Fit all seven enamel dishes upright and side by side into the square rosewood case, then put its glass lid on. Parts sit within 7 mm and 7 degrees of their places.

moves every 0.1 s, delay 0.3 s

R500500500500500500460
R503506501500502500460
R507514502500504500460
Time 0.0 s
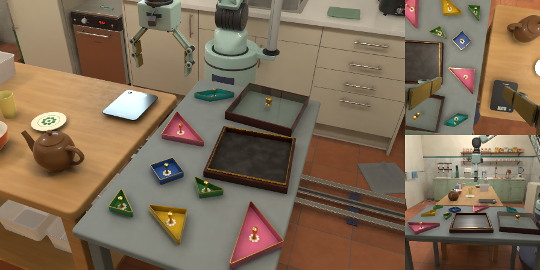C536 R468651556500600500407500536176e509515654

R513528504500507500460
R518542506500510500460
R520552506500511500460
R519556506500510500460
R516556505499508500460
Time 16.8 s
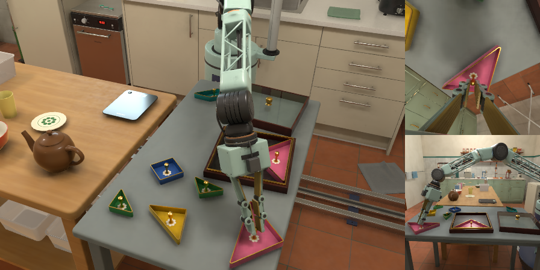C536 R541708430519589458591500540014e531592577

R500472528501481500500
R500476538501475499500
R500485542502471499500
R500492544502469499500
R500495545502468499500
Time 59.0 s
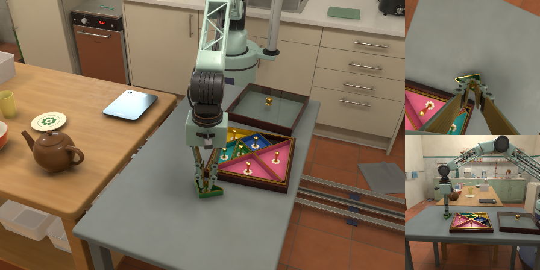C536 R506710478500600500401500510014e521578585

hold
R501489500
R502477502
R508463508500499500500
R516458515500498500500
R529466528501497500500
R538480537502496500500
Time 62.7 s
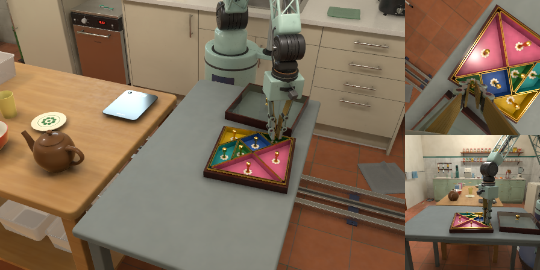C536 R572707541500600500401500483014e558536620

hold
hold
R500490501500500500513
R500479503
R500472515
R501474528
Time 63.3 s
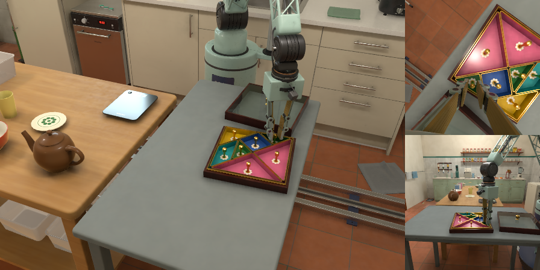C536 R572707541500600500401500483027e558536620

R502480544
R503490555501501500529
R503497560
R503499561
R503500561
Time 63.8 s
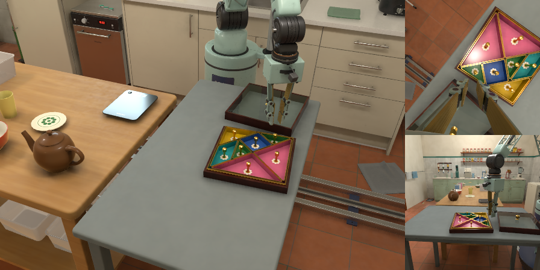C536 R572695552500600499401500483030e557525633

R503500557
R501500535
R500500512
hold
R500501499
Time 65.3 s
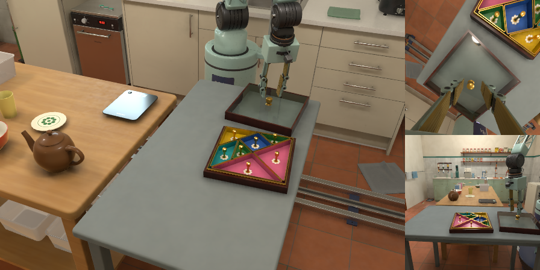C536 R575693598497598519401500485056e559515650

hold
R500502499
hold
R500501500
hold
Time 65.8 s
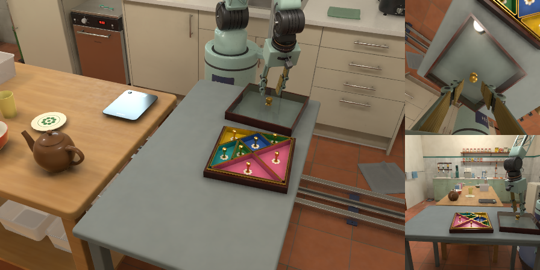C536 R575695603496596529401500485056e561518645

hold
R499507500500500500490
R499514500
R499520500500500501500
R500519501
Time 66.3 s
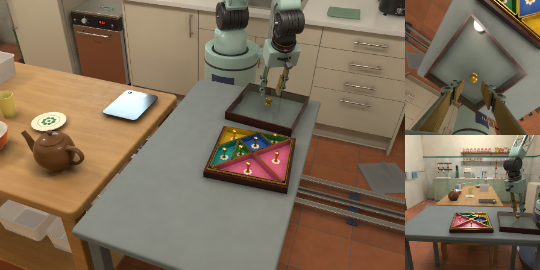C536 R575696603496596529401501485056e561518644

R500515500
R500508500
R500504499
hold
hold
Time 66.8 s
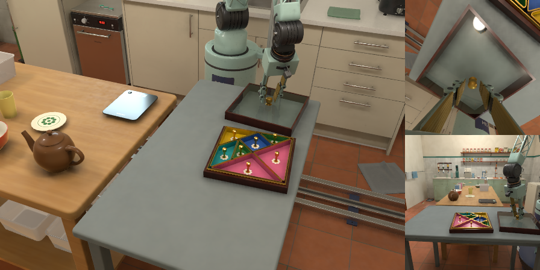C536 R575705603495595530401500485046e563523637

R500499500499500500460
R500499500500500500460
R500500501500500500460
R500501500500500500460
hold
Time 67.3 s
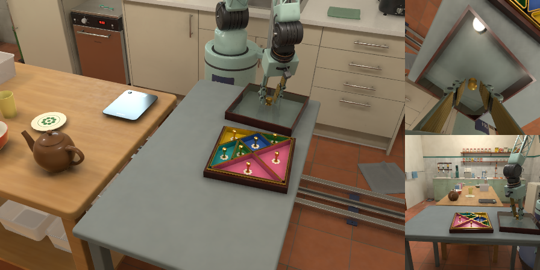C536 R575705603495596529401500485045e563523637

hold
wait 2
R500489500
R499477498
R497463490
R494456479500499499500
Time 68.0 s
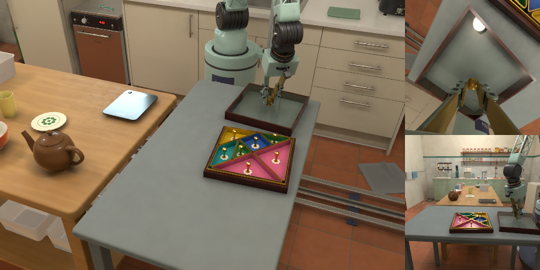C536 R575705603495596529401500485027e563523637

R490463467500498499500
R486477455500498500500
R484491449500498501500
R484497447499497501500
R484499447498497500500
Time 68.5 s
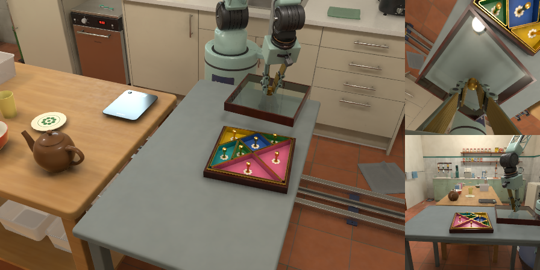C536 R572688594496596529402501483027e558518645

R484499448497497500500
R484499447497497501500
R484499448498497501500
R484499447498497501500
R484499448498497500500
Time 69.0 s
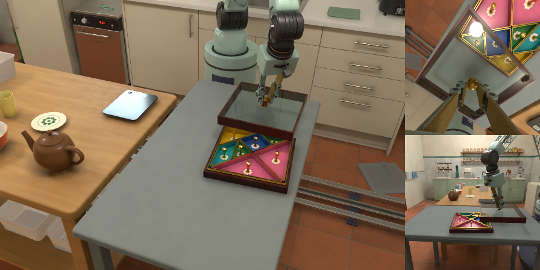C536 R563686566494595531403501477027e554528628

R484499448497497500500
R484500448497497500500
R486502453
R488505459498498501500
R492510473
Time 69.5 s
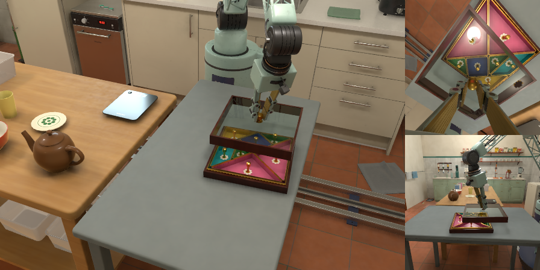C536 R554686537492595530404501472027e551543611

R496514486
R499512496498499500500
R500507499
R501502500
R501499500
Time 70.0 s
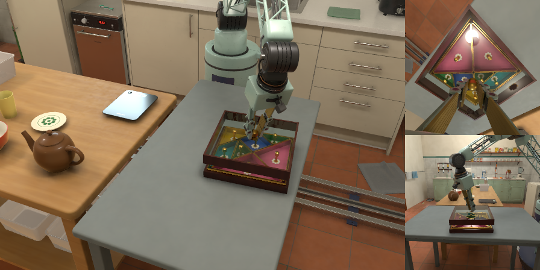C536 R548691519491595529405500469027e548556599

hold
R500498500
hold
hold
R501502500
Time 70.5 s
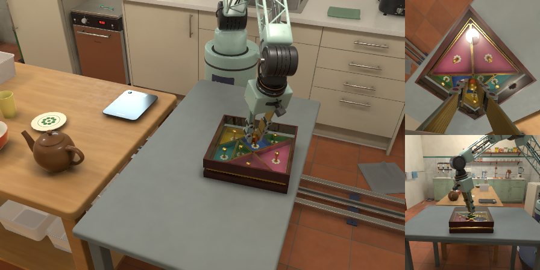C536 R549694519491596528405500468027e548556599

R501506499
R501507499
R500504500
R500501500
R500502500499500500513
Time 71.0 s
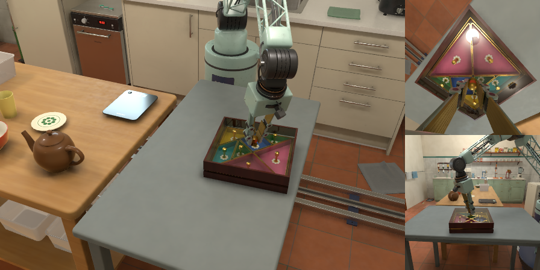C536 R549696519491595528405500468027e549557598

hold
R500501500500500500500
hold
hold
hold
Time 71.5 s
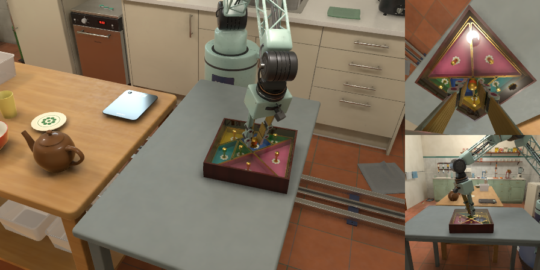C536 R549698519491596528405500468039e549558597

R500491500500500500540
R500479500500500500540
R500463501500500500540
R500453500500500500540
R500450500501500500540
R500454500501500500540
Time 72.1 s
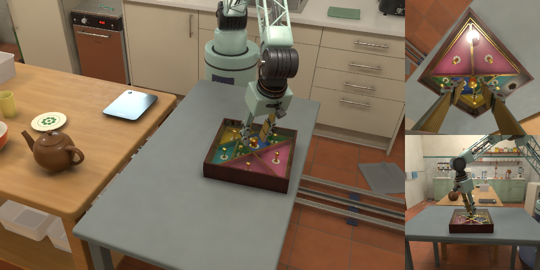C536 R549694519491596528405500468063e549556599

R500469500501500500540
R500482501501500500540
R500494500501500500540
R500498501501500500527
hold
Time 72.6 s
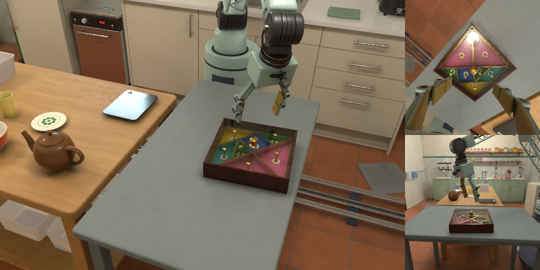C536 R549670519491596527405500468135e548547606

hold
hold
hold
hold
hold
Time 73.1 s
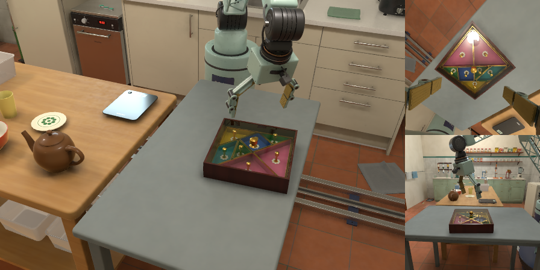C536 R549668519491596528405500468176e548547606

hold
hold
hold
hold
hold
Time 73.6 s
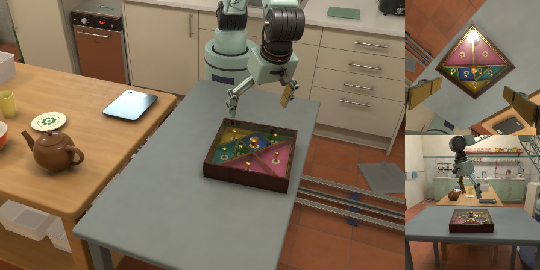C536 R549668519491596528405500468176e548547606

hold
hold
hold
hold
hold
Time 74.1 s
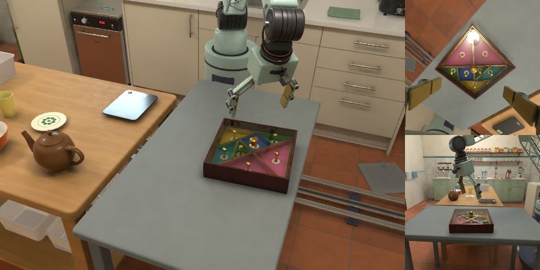C536 R549668519491596528405500468176e548547606

done
